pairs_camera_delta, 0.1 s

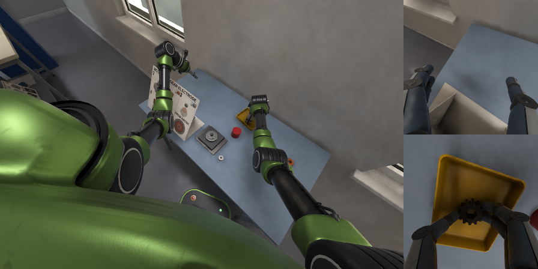R 337 -113 948, -2 51 86, -49 75 -45, 35, tips 0 -26 145, 12 27 146, -12 25 146. L -106 -400 869, 2 -14 99, 92 38 3, 126, tips 0 75 145, 12 -74 147, -12 -74 147. Camera 1647, 0 -48 -88

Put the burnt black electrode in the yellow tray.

R: position x=+0 y=-1 z=+0 grip=-13 thumb thumb_x=+0 thumb_y=+2 thumb_z=+0 index index_x=+0 index_y=-2 index_z=+0 middle middle_x=+0 middle_y=-1 middle_z=-1 | L: position x=+0 y=+0 z=+0
